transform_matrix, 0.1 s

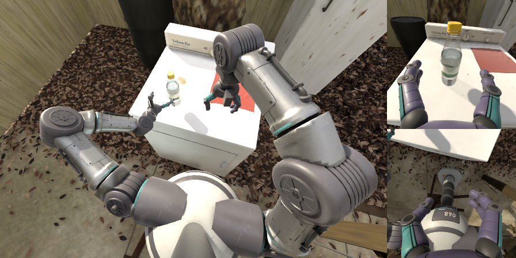R 276 3 1276, 0 0 -100, 24 -97 0, 51, tips 0 -32 96, 8 31 97, -8 31 97. L 403 246 1073, 96 -6 -26, -6 -100 0, 83, tips 0 48 96, 8 -47 97, -8 -47 97. Camera 40 15 1623, 41 11 -90, 25 -97 0
right matrix: 0.972 0.235 -0.002 0.276 0.235 -0.972 0.002 0.003 -0.001 -0.002 -1.000 1.276; gripper: 0.051; thumb: 0.000 -0.032 0.096; index: 0.008 0.031 0.097; middle: -0.008 0.031 0.097
left matrix: 0.256 -0.059 0.965 0.403 -0.012 -0.998 -0.057 0.246 0.967 0.003 -0.256 1.073; gripper: 0.083; thumb: 0.000 0.048 0.096; index: 0.008 -0.047 0.097; middle: -0.008 -0.047 0.097

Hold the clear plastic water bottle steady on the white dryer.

right matrix: 0.972 0.237 -0.002 0.276 0.237 -0.972 0.002 0.003 -0.001 -0.002 -1.000 1.276; gripper: 0.052
left matrix: 0.256 -0.058 0.965 0.420 -0.012 -0.998 -0.057 0.246 0.967 0.003 -0.256 1.056; gripper: 0.068; thumb: 0.000 0.037 0.098; index: 0.008 -0.038 0.099; middle: -0.008 -0.038 0.099
